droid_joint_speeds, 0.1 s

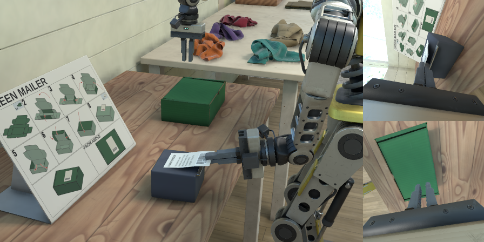R joints 99 5 -110 62 107 -77 -40, 528 -11 186, 1 0 -100, 100 7 1, 12. L joints 58 96 -140 114 -72 -78 67, 268 494 96, 95 28 -17, -17 -4 -98, 0. Torso joints 436. Base. Camera -26 1405 612, 35 -85 -40, -93 -38 0

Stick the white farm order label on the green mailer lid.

[0.02, 0.01, 0.01, 0.01, 0.01, -0.02, 0.00, 0.89, -0.78, 0.67, 1.37, 0.60, 0.09, 0.65, -0.20, 1.00, -0.012, 0.000, 0.000, 0.00]
